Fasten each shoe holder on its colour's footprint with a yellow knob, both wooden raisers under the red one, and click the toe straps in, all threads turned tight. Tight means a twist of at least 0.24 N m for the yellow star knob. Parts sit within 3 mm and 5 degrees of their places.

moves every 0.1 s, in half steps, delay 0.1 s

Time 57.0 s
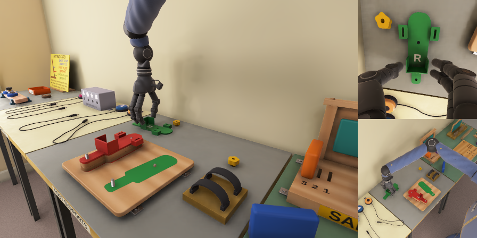C519 R464573457499600500446500416067t500454676i515544678m485544678e498447360

R497510499
hold
hold
hold
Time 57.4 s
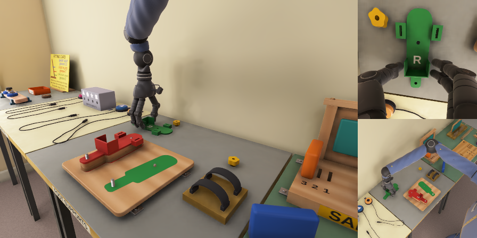C519 R464577456499600501446500416067t500454676i515544678m485544678e498449360

Rt500505500i500495500m500495500
hold
Rt500505500i500495500m500495500
Rt500505500i500495500m500495500
Rt500505500i500495500m500495500
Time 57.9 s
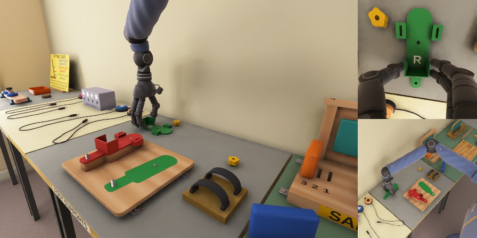C519 R464577457499600501446500416059t500459676i515540678m485540678e498449360

Rt500499500i500495500m500499500
Rt500504499i500497499m500497499
Rt500512497i500492498m500491498
Rt500521495i500488497m500486497
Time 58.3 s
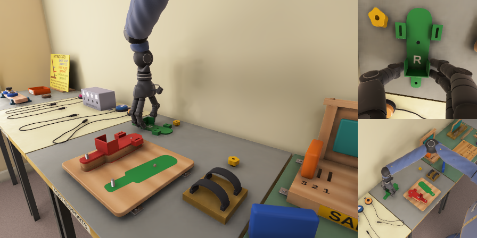C519 R464577456499600501446500416055t500460676i515537678m485537678e498449360

Rt500521495i500486497m500485497
Ri500485497m500484497
Rt500520495
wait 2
R497488499
R497474499
R499452498
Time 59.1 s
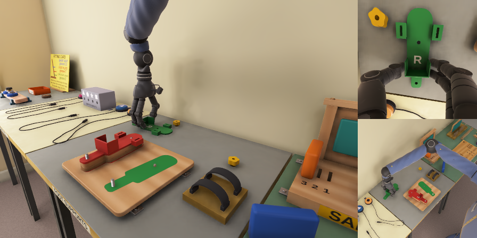C519 R464576456499600501446500416052t500462676i515537678m485537678e498449360

R499434496
R499412484500492500500
R500406465500484500500
R501418435499472498500
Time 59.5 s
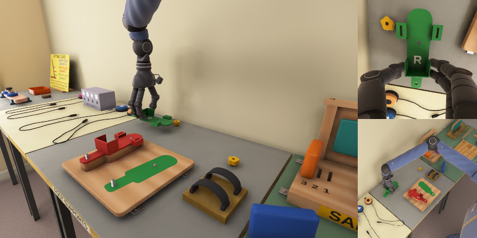C519 R465561454499600501450501414052t500462676i515537678m485537678e503438355

R503442409497462499500e546448444
R505468394498456501500e553460435
R505486388498456501500e557476432
R504498384498456501500e556484430
